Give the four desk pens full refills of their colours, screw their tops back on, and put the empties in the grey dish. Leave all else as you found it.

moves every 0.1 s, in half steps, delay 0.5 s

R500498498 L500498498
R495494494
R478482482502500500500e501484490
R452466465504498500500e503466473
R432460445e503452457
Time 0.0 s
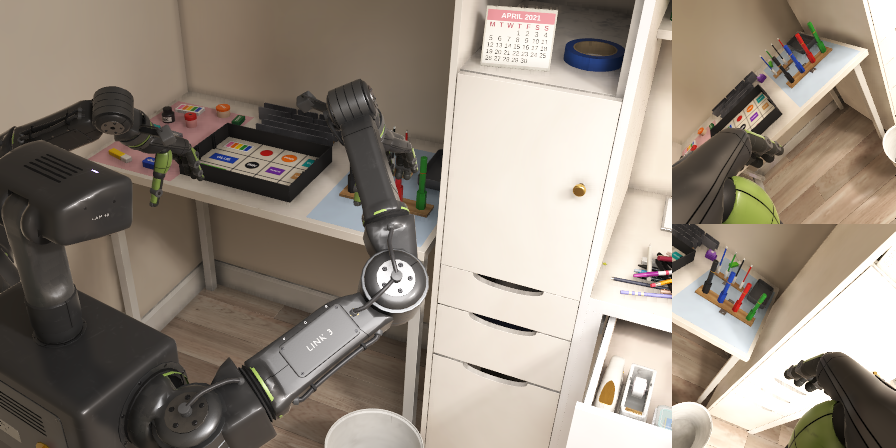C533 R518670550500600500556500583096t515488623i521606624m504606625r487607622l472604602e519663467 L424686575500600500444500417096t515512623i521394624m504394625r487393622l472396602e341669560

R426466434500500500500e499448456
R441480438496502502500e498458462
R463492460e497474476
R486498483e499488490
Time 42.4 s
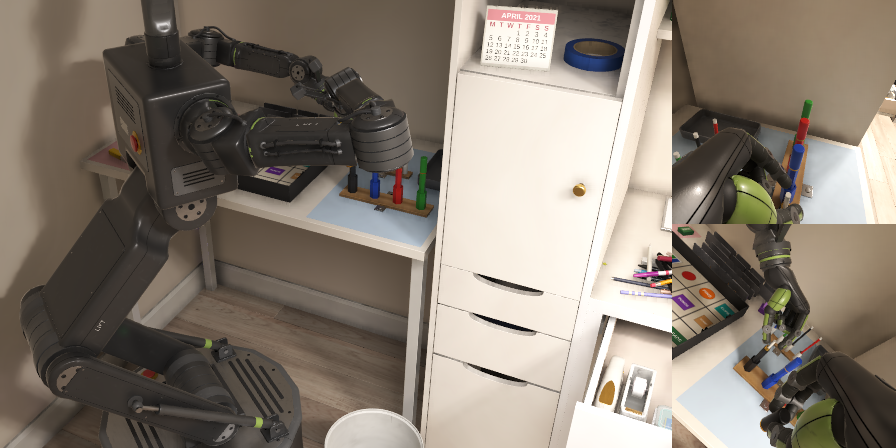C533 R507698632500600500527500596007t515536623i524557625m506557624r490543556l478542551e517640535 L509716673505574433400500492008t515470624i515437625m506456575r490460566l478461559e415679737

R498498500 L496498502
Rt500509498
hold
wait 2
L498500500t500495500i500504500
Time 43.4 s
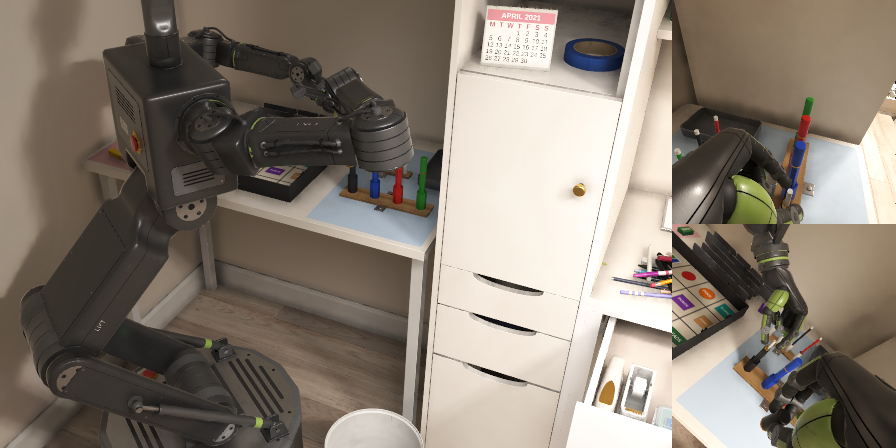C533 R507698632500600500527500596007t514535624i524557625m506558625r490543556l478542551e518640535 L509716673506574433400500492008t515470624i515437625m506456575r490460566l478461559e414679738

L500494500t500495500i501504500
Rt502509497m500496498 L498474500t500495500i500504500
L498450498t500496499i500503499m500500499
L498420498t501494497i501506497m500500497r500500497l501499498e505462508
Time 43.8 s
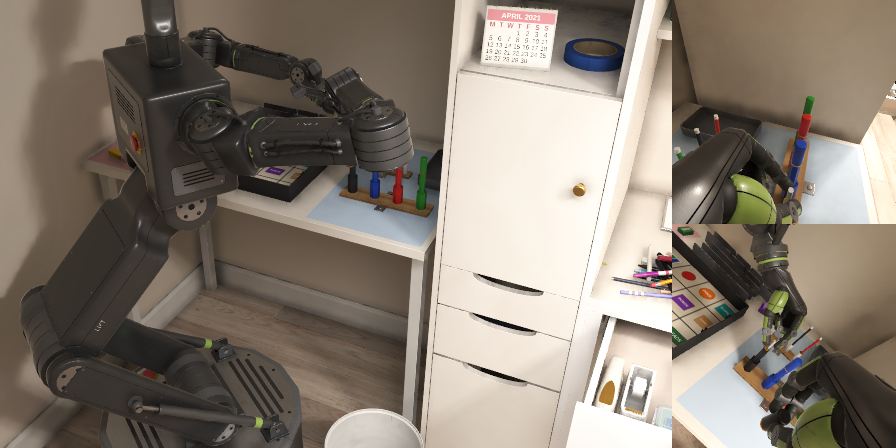C533 R507698632500600500527500596007t514535624i524557625m506558625r490543556l478542551e518640535 L509717673506574433400500491000t515464624i516442625m506456575r490460566l478461559e414679738

L498398498502502500500e507448509
L498386498510502501500t500492498i501509498m500500497r500500497l501500497
L504392498522504502500m500500497r500500497l500500498
L532418498547508503500m500500497r500500497l500500498
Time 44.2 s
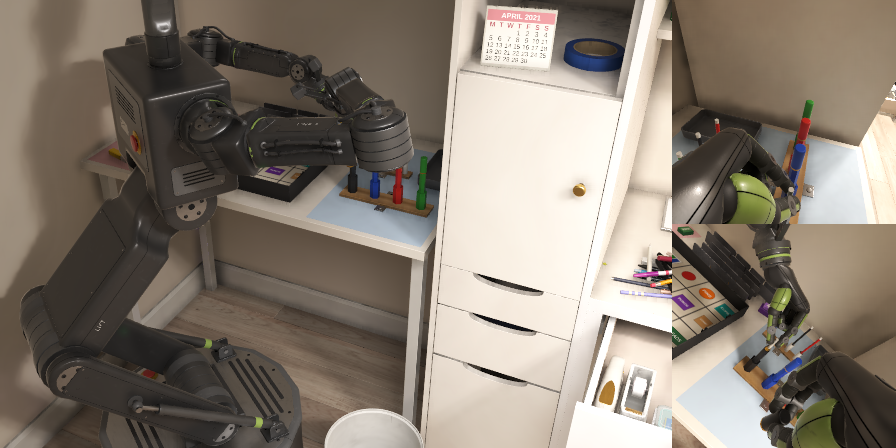C533 R507698632500600500527500596007t515535624i524557625m506557624r490543556l478542551e518640535 L509712673506574433400500491000t515461625i516444626m506456574r490460566l478461559e414677738

L565450503571512502500t501491497m500500497l500499498
L591480506581514501500m500500497r500499498l500499498
L604500509580512499500e612428421
L606512510576512498500e605442410
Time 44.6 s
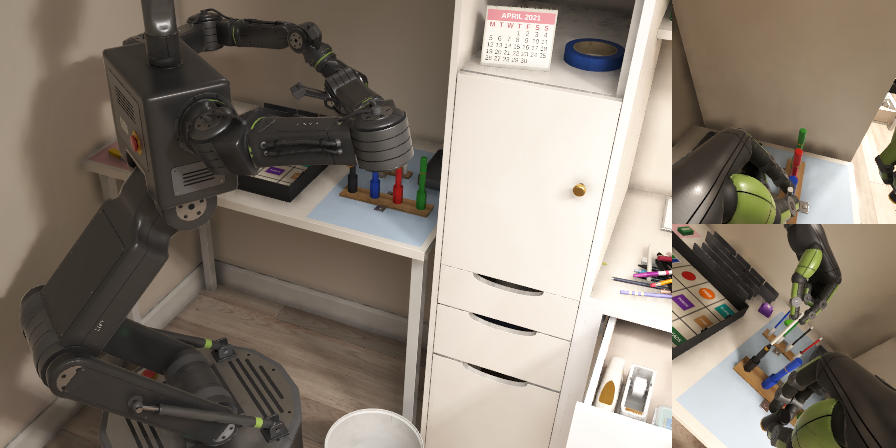C533 R507698632500600500527500596007t515535624i524557625m506557624r490543556l478542551e518640535 L510690673505579439400500493000t515461625i516445626m506456570r490460562l479461556e418664739

L604520513574512496500m500499499r500499499l500499499e592460405
L600536513578512491500
L594552514579514489500
L580572511553510492500
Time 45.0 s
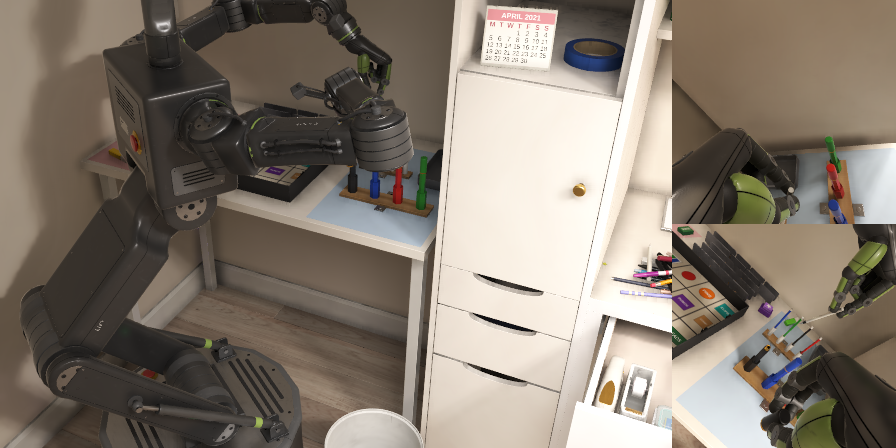C533 R507698632500600500527500596007t515535624i524557625m506557624r490543556l478542551e518640535 L527684677500599489400500502000t515461625i516445626m506456567r490459559l478460554e441648727

R496498502 L564588513524504495500
L546602515
L534608512
L527610507e515590468
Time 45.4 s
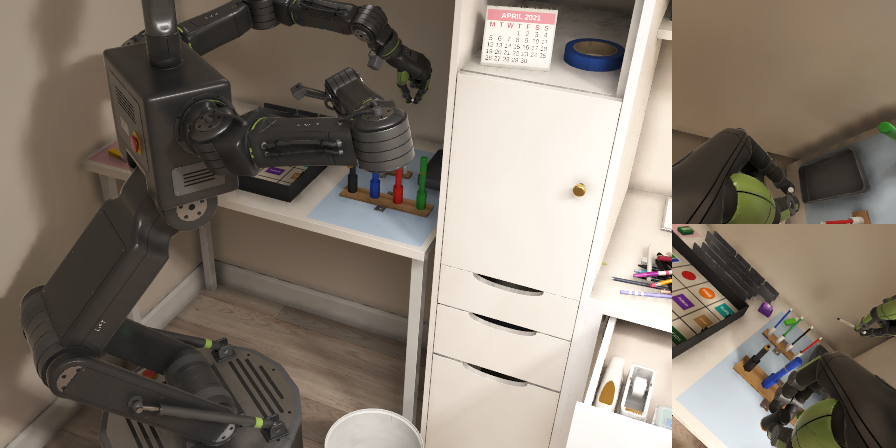C533 R507698632500600500527500596007t515535624i524557625m506557624r490543556l478542551e518640535 L549691682504590543401499512000t515461625i516445626m506455566r490459559l478459553e459643706

L525602505e506602465
L517582504e502582468
L509556505t502492498r500499499
L502528504
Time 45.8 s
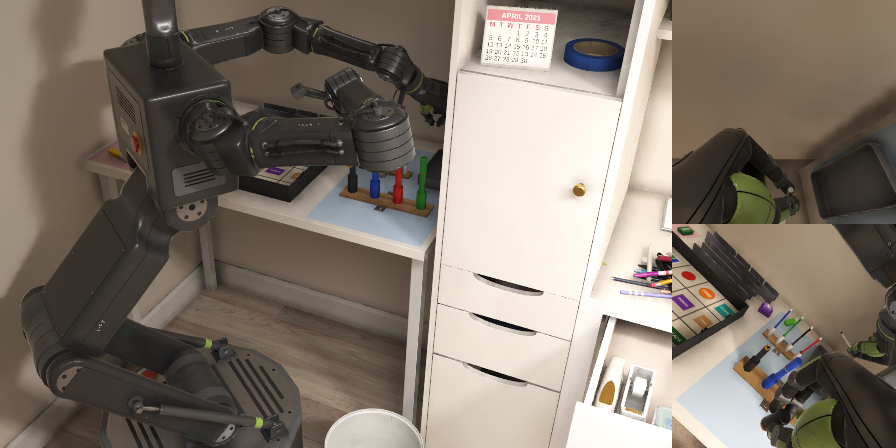C533 R507698633500600500527500596007t515535624i524557625m506557624r490543556l478542551e518640535 L561710685506585552401499513000t515461625i516445626m506455566r490459559l478459553e466656696

L498508502
hold
hold
hold
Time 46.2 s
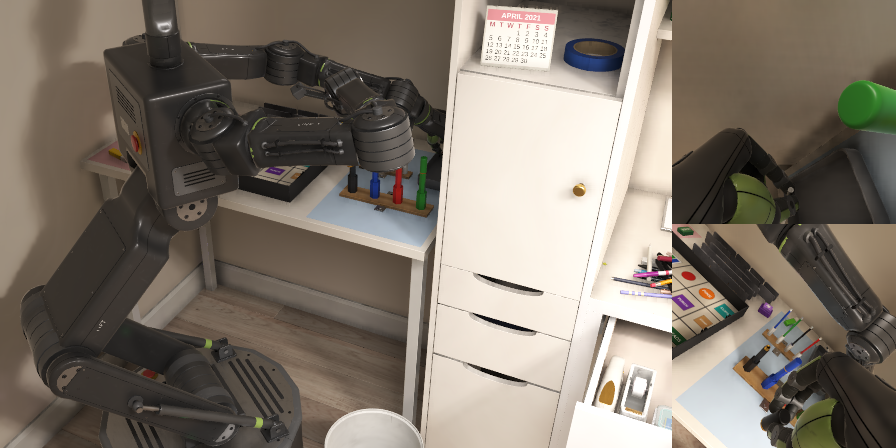C533 R507698632500600500527500596007t515535624i524557625m506557624r490543556l478542551e518640535 L565728685507585553401499513000t515461625i516445626m506455566r490458558l478459553e468671690

hold
L496500502
hold
hold
hold
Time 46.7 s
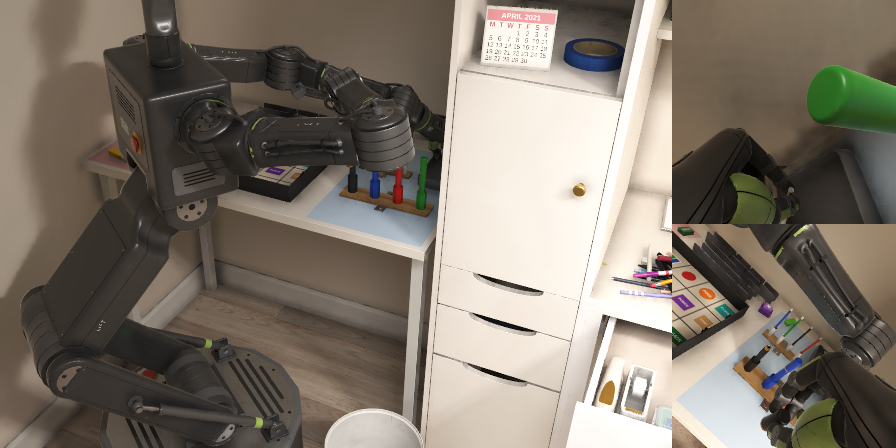C533 R507698632500600500527500596007t515535624i524557625m506557624r490543556l478542551e518640535 L565729685507585553401500514000t515461625i516445626m506455566r490458558l478459553e468672689

L496512500t501493498i501507498
L496528500m500501500r500500501
L496540498t501494498i501506498m500501501l501501501
L498544496r500501502
L497540494m500500502
L497530494l500500501
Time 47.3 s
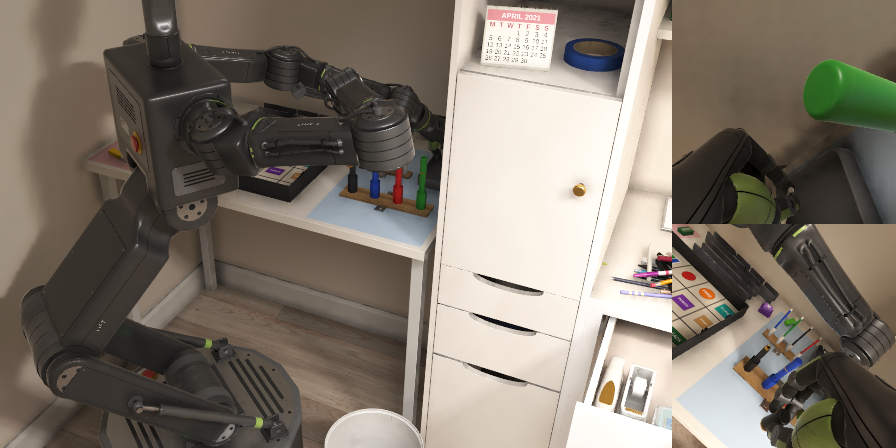C533 R507698632500600500527500596007t515535624i524557625m506557624r490543556l478542551e518640535 L565729686507585553401500514000t515461625i516445626m506455566r490458558l478459553e467673689

L495516494
Lt501494498r499500501
Lm500500501
hold
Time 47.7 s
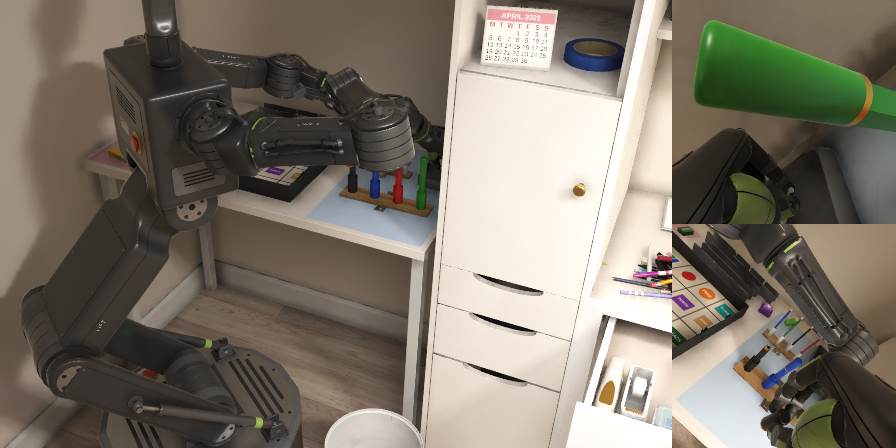C533 R507698632500600500527500596007t515535624i524557625m506557624r490543556l478542551e518640535 L565739685507585553401500514000t515461625i516445626m506456567r490458559l479460554e467678686

hold
hold
L498494502t500497499i500503499
L498488502t500500501i500501500
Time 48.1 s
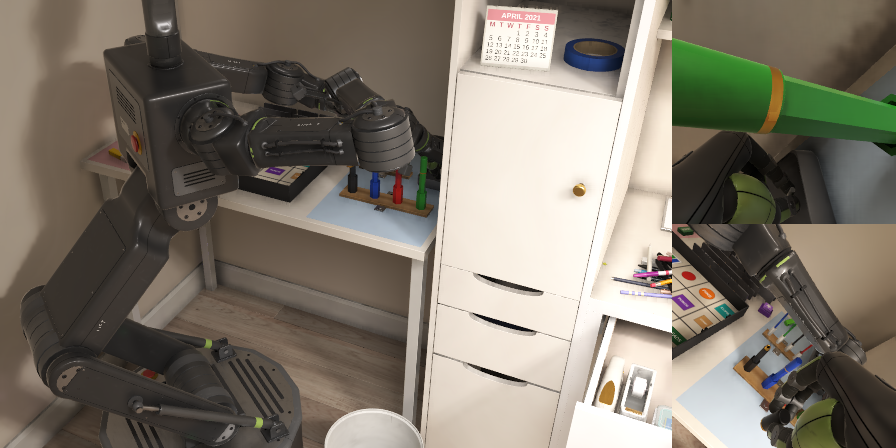C533 R507698632500600500527500596007t515535624i524557625m506557624r490543556l478542551e518640535 L565742684507585553401500514000t515461625i516445626m506456568r490459561l478459555e467679684

L496470500t500502500i500498500
L496448500498498500500t500504500i499496500
L496424502490488501500t500508499i499491499m500500501r500500501l500500501
L494406503480478500500i499493499m500500502r500501503l500500502e508452513
L493394507474470501500t500504500m500500502e505442511
L487392509470466499500t500501500i500499500m500500502r500501503l500500502e506442513
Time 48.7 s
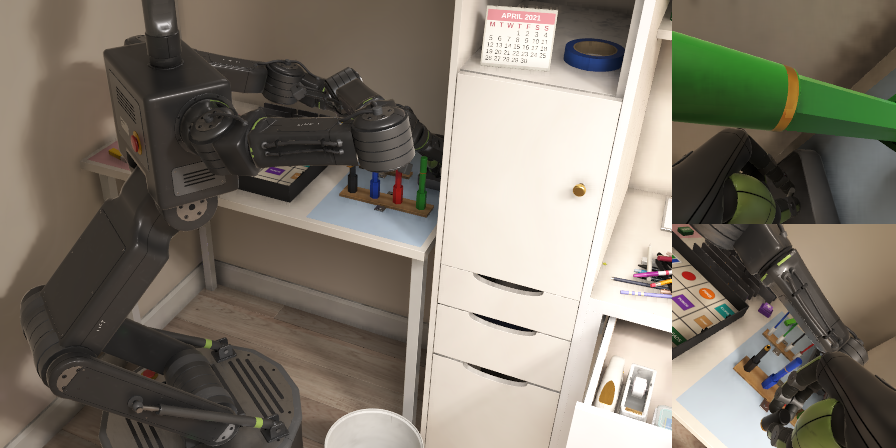C533 R507698632500600500527500596007t515535624i524557625m506557624r490543556l478542551e518640535 L565740684507585553401500514000t515463625i516444626m506456569r490459561l478459555e467678686

L462406522466460498500m500500502
L436426539463458494500m500500502r500500502l500500501
Rt503510497m500497499 L415456552467460494500m500500502l501500501
L405482555473466493500
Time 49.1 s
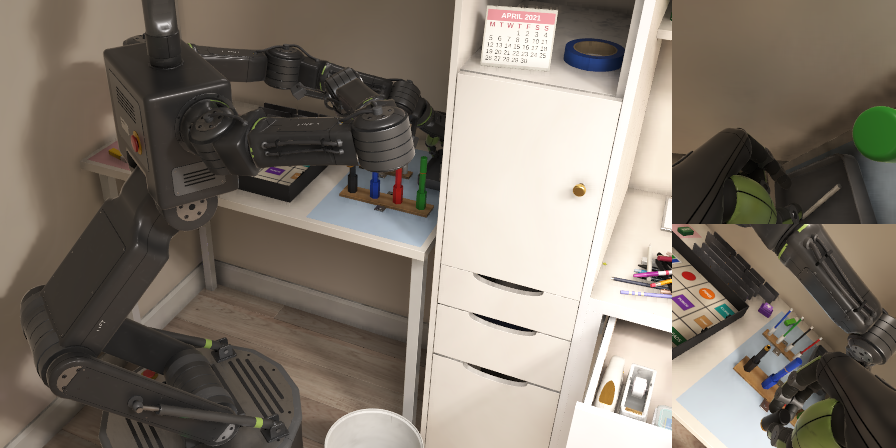C533 R507698632500600500527500596007t515535624i524557625m506557624r490543556l478542551e518640535 L564721685500591542400500499009t515470625i515437625m506456571r490460563l478460556e468668690

L407504553475468491500l500501501
L418518545477472490500l500501501
L445532528485482496500
L471540513494492499500e472522521
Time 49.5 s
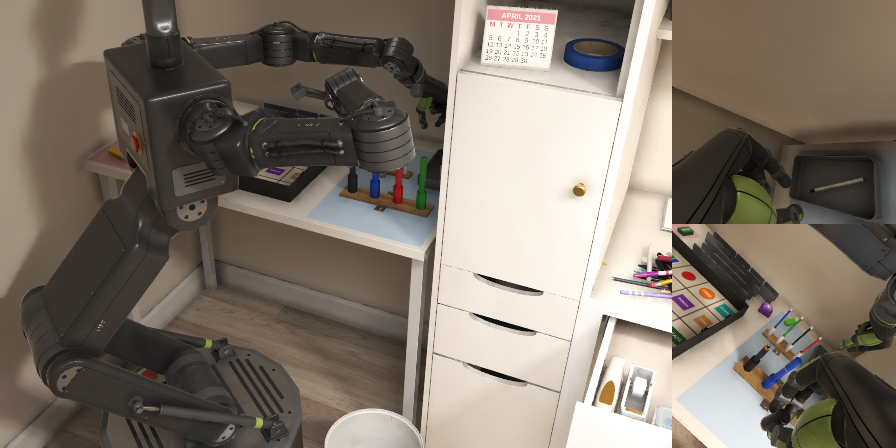C533 R507698632500600500527500596007t515535624i524557625m506557624r490543556l478542551e518640535 L553706691495598517405501470009t515470625i515437625m506456573r490460566l478460558e461662706

L488542503498496500500e487516508
L496536502
L498522500
Rt501509497
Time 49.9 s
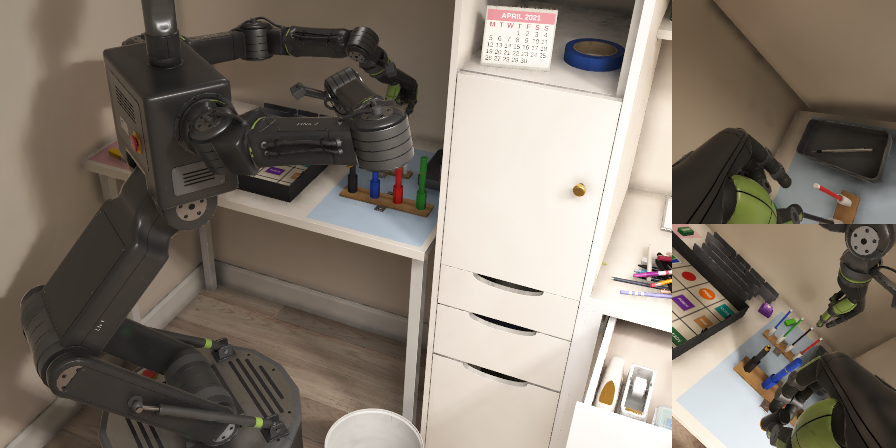C533 R507698633500600500527500596007t516535624i524557625m506557624r490543556l478542551e518640535 L536709699500600501412501452009t515470625i515437625m506456574r490460566l478461559e447669722

hold
hold
L498498500
Lt500494500i500504500
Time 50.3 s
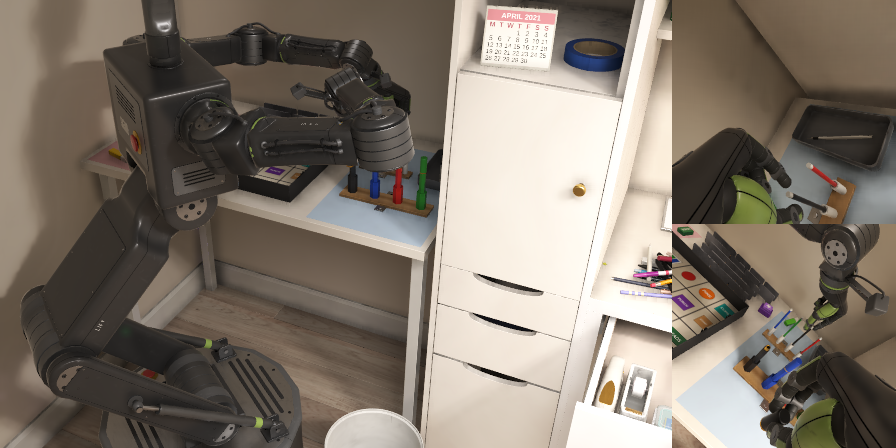C533 R507698632500600500527500596007t516535624i524557625m506557624r490543556l478542551e518640535 L535717700500600500413500451009t515470625i515437625m506456574r490460566l478461559e445672723

hold
L500498500t500494500i500505500
Lt500494500i500505500
Lt500495500i500505500
Lt500494500i501505500
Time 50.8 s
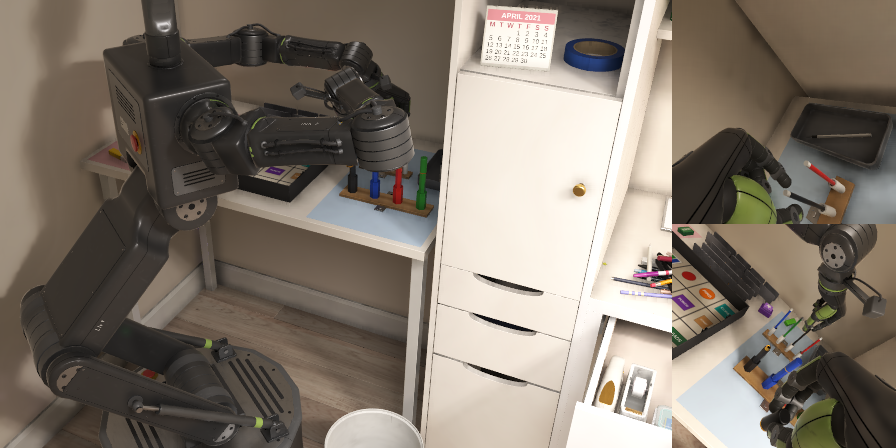C533 R507698632500600500527500596007t515535624i524557625m506557625r490543556l478542551e518640535 L535717700500600500413500451009t515470625i515437625m506456574r490460566l478461559e445672722

L498494500t500496499i500503499
L496474500t501493497i501507497m500500498r500499498l501500498
L496450498500502500500m500500497r500500497
L496422496500504500500t501492498i501508498m500500497l501500497
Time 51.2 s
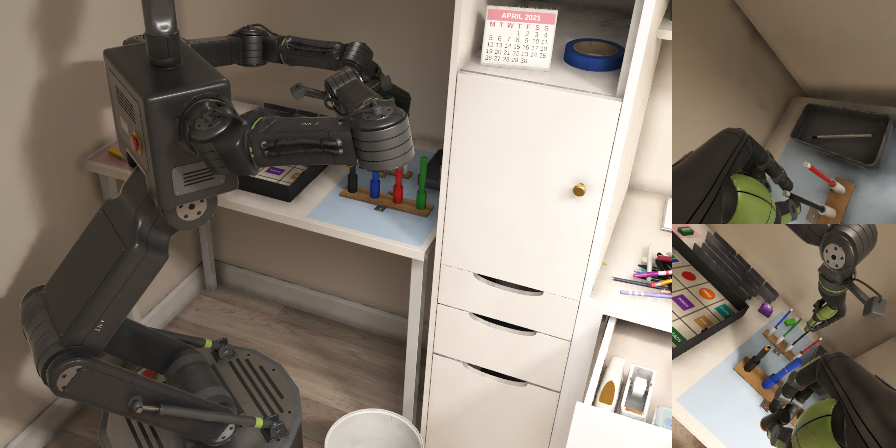C533 R507698632500600500527500596007t515535624i524557625m506557625r490543556l478542551e518640535 L535717700500600500413500451000t515462625i516443626m506456574r490460566l478461559e445672722

L493404495500508500500t501492498m500500497r500500497
L491392491500514500500m500500497r500500497l500500498e502446504
L487392489500516500500e501444506
L475402479500520500500m500500497r500499497l500499498e496452504
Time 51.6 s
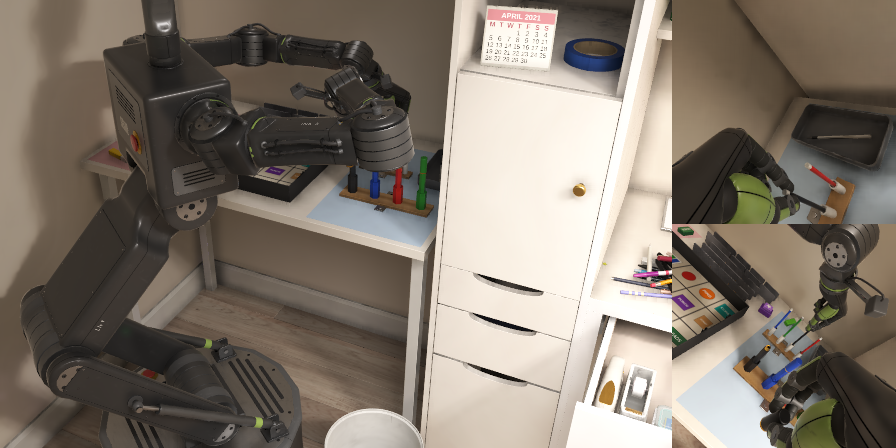C533 R507698632500600500527500596007t515535624i524557625m506557625r490543556l478542551e518640535 L535713700500600500413500451000t515460625i516444625m506456573r490459565l479461558e446669723

L460420462500522500500e491464507
L442448446500520500500e481478514
L426478432500518500500
L423494426500516500500
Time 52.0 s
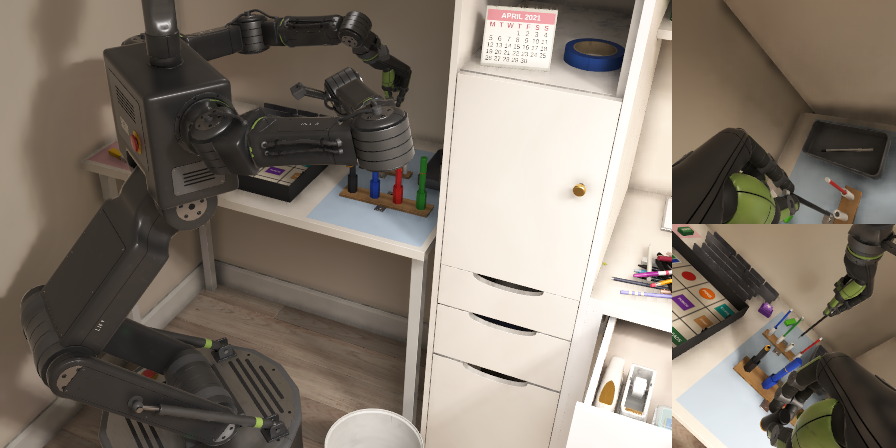C533 R507698632500600500527500596007t515535624i524557625m506557625r490543556l478542551e518640535 L535693698500600500410500457000t514460625i516444626m506456569r490460561l479460555e446659723

L426508428498516502500
L441522444498512502500
L460534464500510500500
L478540482
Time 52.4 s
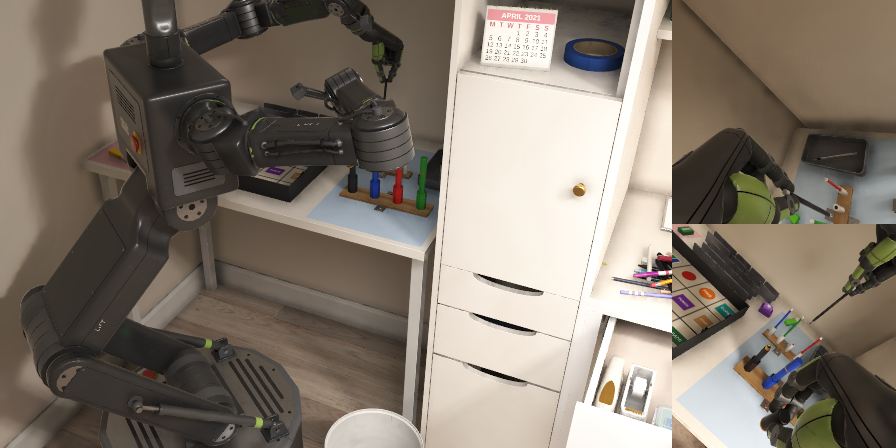C533 R507698632500600500527500596007t515535624i524557625m506557625r490543556l478542551e518640535 L525679689500600501404500471000t514460625i516444626m506456566r490459559l478459554e443653726

L491540493
L498524498
hold
L498498500
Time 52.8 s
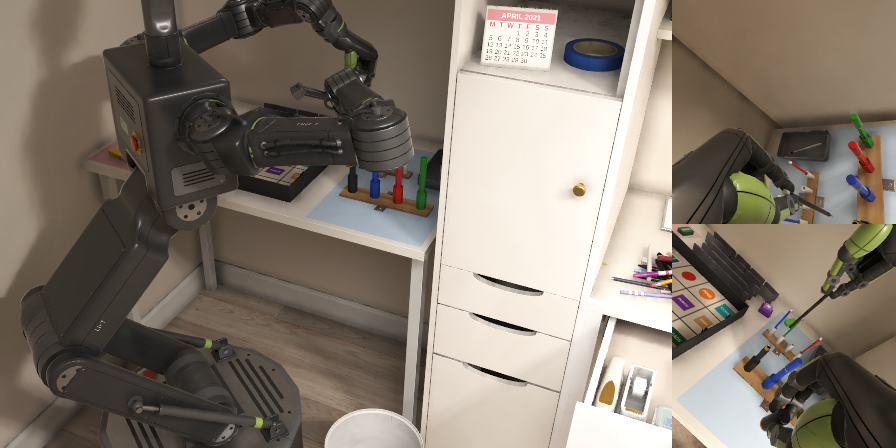C533 R507698632500600500527500596007t515535624i524557625m506557625r490543556l478542551e518640535 L512681675500600500402500481000t514460625i516444626m506456566r490459559l478459553e441657727

Lt502492497m500500499r500499499l500500499
hold
L502500498
L505502493
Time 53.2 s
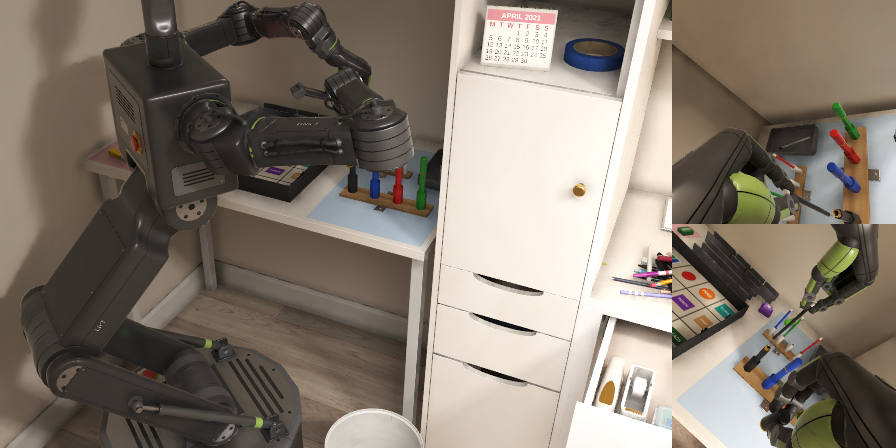C533 R507698632500600500527500596007t515535624i524557625m506557625r490543556l478542551e518640535 L510688673500600500401500483000t514460625i516444626m506456566r490459559l478459553e440660728

L503506494
L500508498
L498514500
L496516502
L496510500
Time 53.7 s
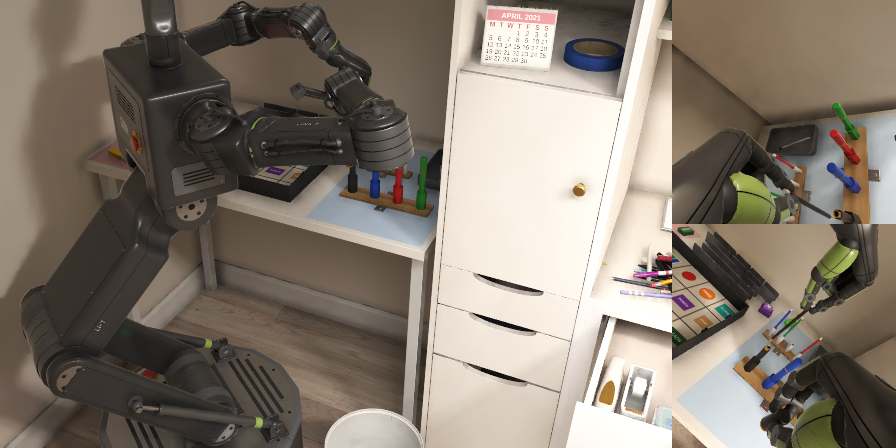C533 R507698632500600500527500596007t515535624i524557625m506557625r490543556l478542551e518640535 L511689673500600500401500483000t515460624i516444626m507456566r490458558l478459553e441660727

L496506500
hold
hold
L496512500
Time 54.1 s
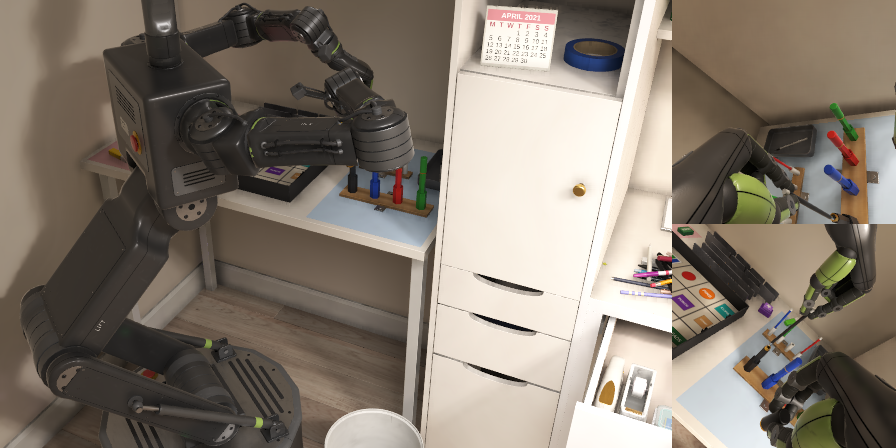C533 R507698632500600500527500596007t515535624i524557625m506557625r490543556l478542551e518640535 L511691672500600500401500483000t515460624i516444626m507456566r490458558l478459553e441662727

L496520500
L496524498e496508502
L494526499t500495499e494510503
L492542499e491522505
L492560501e489532505
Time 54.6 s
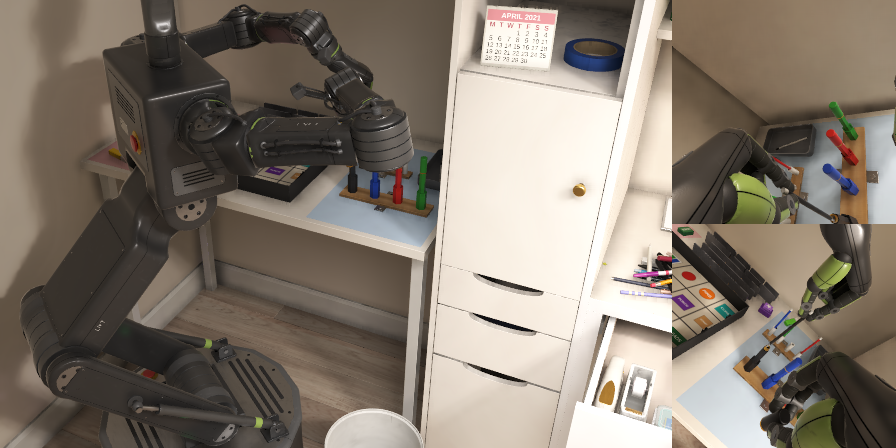C533 R507698632500600500527500596007t515535624i524557625m506557625r490543556l478542551e518640535 L511692673501600500401501483000t515460624i516444626m507456566r490458558l478459553e441662727

Rt500509497 L490570501t501494498i501506498
L490566501
L494550501t500497499i500504499
L498534500t500497499m500500501r500500501l501500501
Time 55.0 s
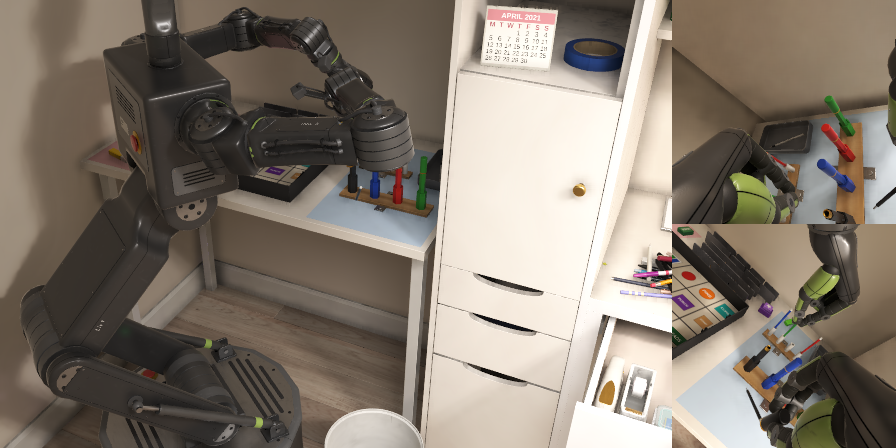C533 R507698632500600500527500596007t515535624i524557625m506557625r490543556l478542551e518640535 L510698672500600500401500483000t515458624i516447625m507456565r490458558l478459553e440665728

L498516500i501504499m500500502r500500502
Ll501500502
Ll500500501
Lm500500501
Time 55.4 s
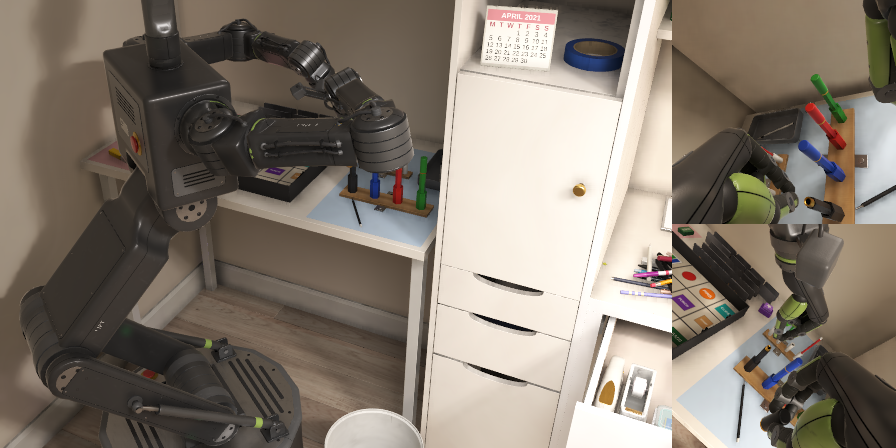C533 R507698632500600500527500596007t514536624i524557625m506558625r490543556l478542551e518640535 L509713672500600500401500483000t515457624i516446626m507456565r490458558l478459553e437673728

hold
L498496500t500501499i500500499m500501502r500501501l500500501
L498490500t500508500i499494500m500501504r500502503l500500502
L498472500500504500500t500512500i499491500m500500506r500501505
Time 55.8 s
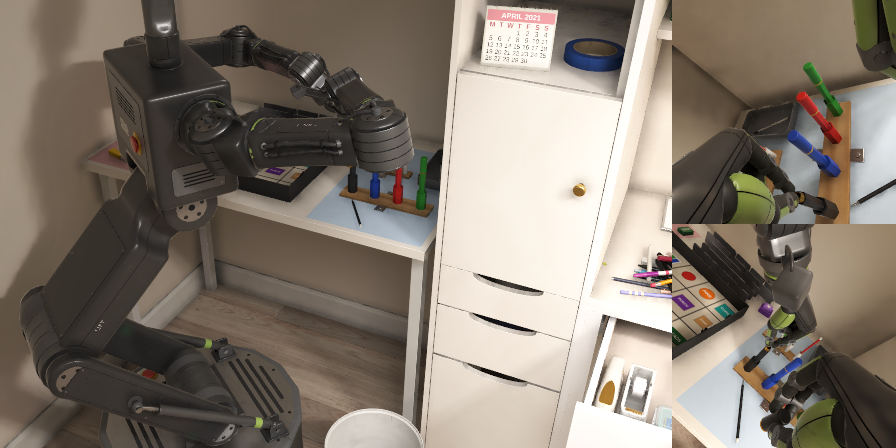C533 R507698632500600500527500596007t514536624i524557625m506558625r490543556l478542551e518640535 L509716672500600500401500483000t515458624i517446626m506456568r490458560l478460554e437674728

R498498502 L496452502500510500500i499492500m500500502r500500505l500500502
R498498518500504500500 L486442516500514500500i499495500m500500502r500500502
R500498540500508500500t502509497e517482548 L470446534500518500500r500500501l500500502
R502496568500512500500e523476582 L450462558500520500500
R502496592500516498500e526476606 L436480578498520500500l501501502
R501498602500518498500e519480619 L429492584498520500500
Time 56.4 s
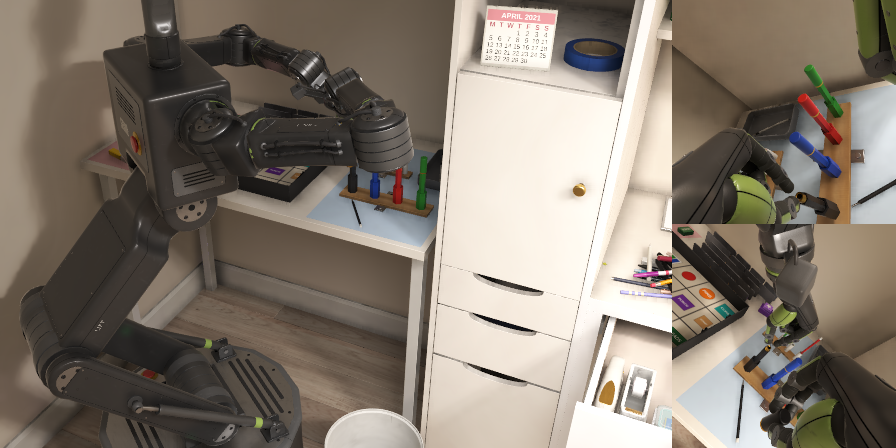C533 R507698632500600500527500596007t514536624i524557625m506558625r490543556l478542551e518640535 L509712672500600500401500485004t515467624i516440626m507457573r490460564l478460556e437672729

R502498604500518500500i499493497m500496498 L429492584500522500500
R503504596500518500500t502511496i499492497m500495498 L429492582500522500500
R503512584502516498500t503513496i498491497 L431490582500520500500
R504520556502512498500t503514495m500494497 L434492578500520500500
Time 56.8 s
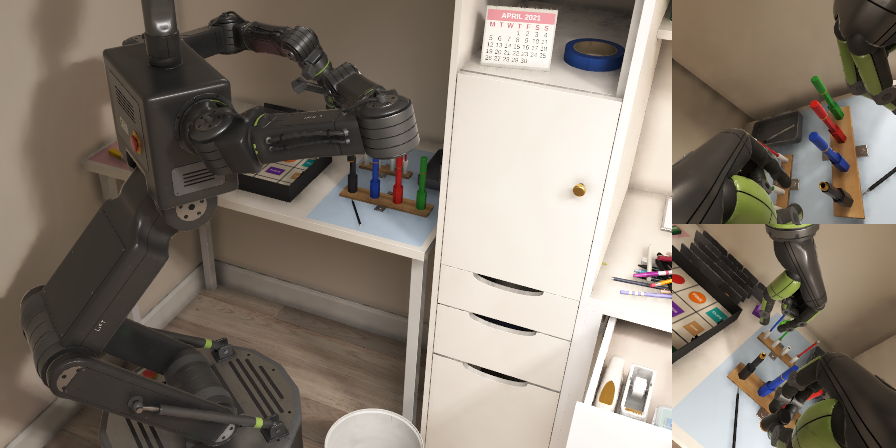C533 R508698643500600500534500594007t515536624i524557625m506558625r490543556l478542551e522636551 L501703681500600501400500498008t515470624i515437626m507457574r490460566l478460558e422667737

R503524530t503515495i498490497m500493497 L439494569500518500500
R501516508502502500500t502512496i498491497m500495498 L455494551500514500500
R500506498t502509497i498493497m500496498 L473494531502510502500
L487496513
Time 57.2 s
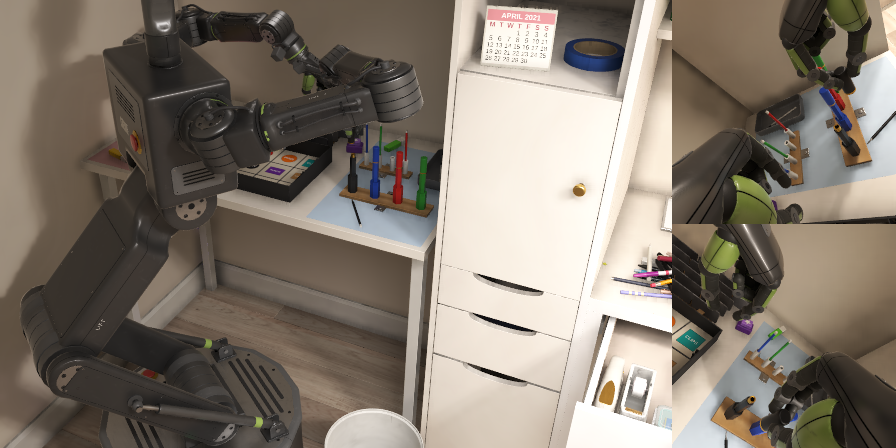C533 R509699665500600499546501589006t515536623i524556625m506557624r490543556l478542551e523634575 L486701700500600500401500514009t515470624i515437626m507457574r490460566l479461560e395665743

Rt502510497
Rm500497499 L500498498500500500500
hold
hold
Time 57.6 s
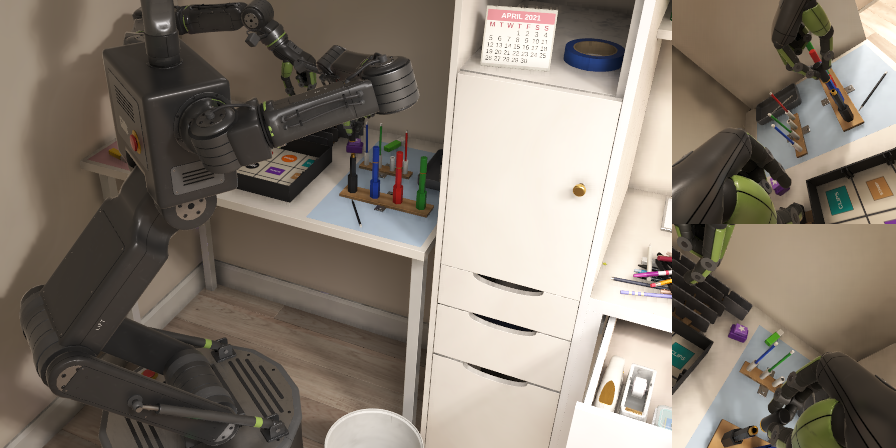C533 R509703672500600500550500587006t515535624i524556625m506557624r490543556l478542551e524637579 L475700714501600499403501525009t515470624i515437626m507457574r490460566l479461560e380663742

hold
L500498496
R502496496 L501498494
hold
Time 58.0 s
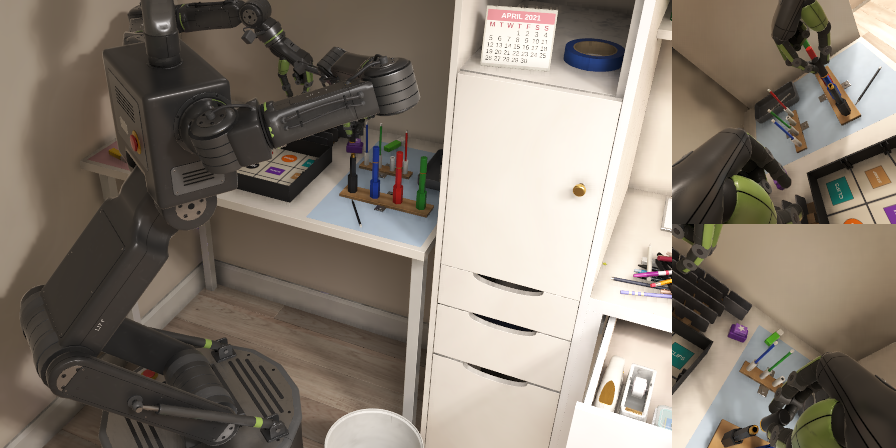C533 R509703671500600500550500587007t515535624i523556625m506557624r490543556l478542551e524637579 L474700715500600500404500527009t515470624i515437626m507457574r490460566l479461560e380663742

hold
hold
Lt500500501i500498501
Lt500508502i499489502
Lt500523503i499474502
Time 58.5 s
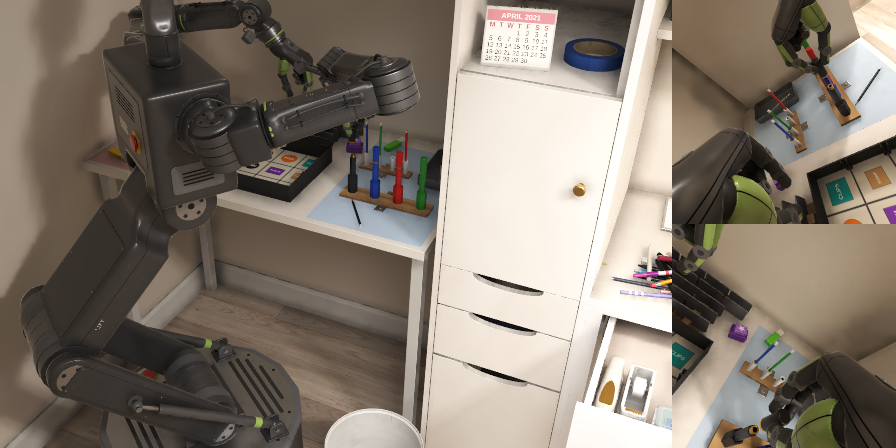C533 R509703671500600500550500587007t515535624i524556625m506557625r490543556l478542551e524637579 L474700714500600500404500527009t515470624i515437626m507457574r490460566l479461560e380663742

Lt500534500i500465498
Lt500532496i501471495
Lt500520496
Li500494498
hold
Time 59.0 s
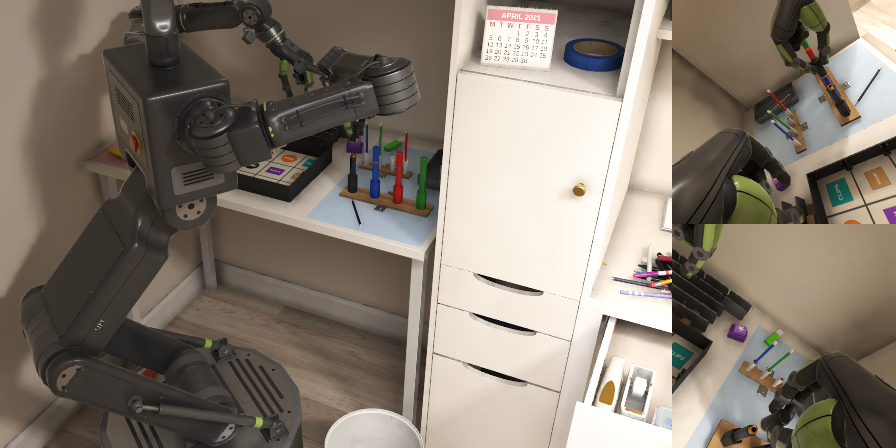C533 R509703671500600500550500587007t515535624i524556625m506557625r490543556l478542551e524637579 L474700714500600500404500526025t515480626i514423628m507457574r490460566l479461560e380663742

hold
Li500497499
R498488498 L501498492500498500500t500490501i500511501
R498468498 L508498479502496500500t500488501e514496502
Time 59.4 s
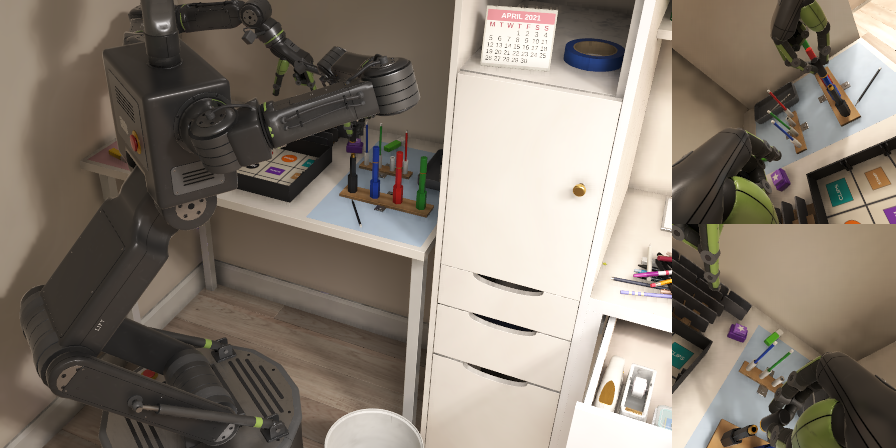C533 R509703671500600500550500587007t515535624i524556625m506557625r490543556l478542551e524637579 L474700714500600500404500526070t515512623i515397625m507457574r490460566l479461560e380663742

R509448487 L517498458504494500500t500487500i500512498e535498504
R528438465 L531500434506492497500t500489495i500511489e559504506
R544438445500498500500 L541502413506488497500t500488489i501513483
R557450431 L546502402508486499500t501488484i501510486
R562458427 L547502400508484499500t501490487i501509493
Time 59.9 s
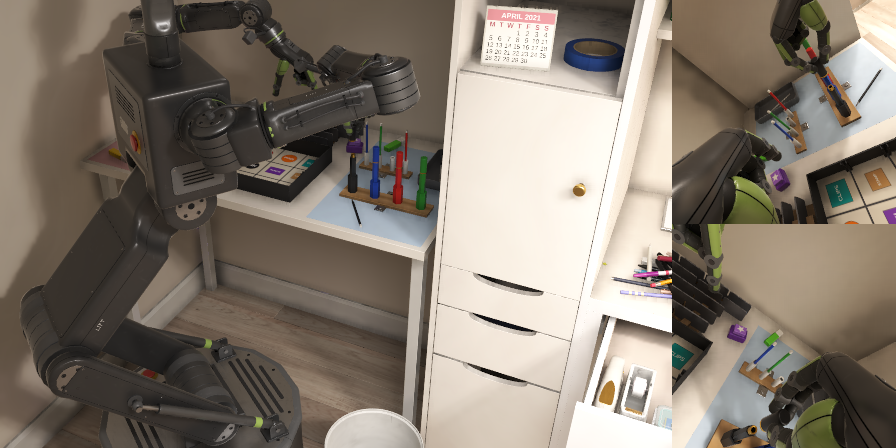C533 R509700671500600500549500587007t515535624i524556625m506557625r490543556l478542551e523635579 L475700713500600500403500525057t515504624i515406626m507457574r490460566l479461560e381663742

R564462426500498500500 L548502402508484499500t501488493i501510498
R564462426 L546504402506484499500t501491498
R564462426500498500500e484506425 L545502400506484499500t501490499i501505500e633498451
R560464427 L545502400508486499500t500499500i500501500e630490439
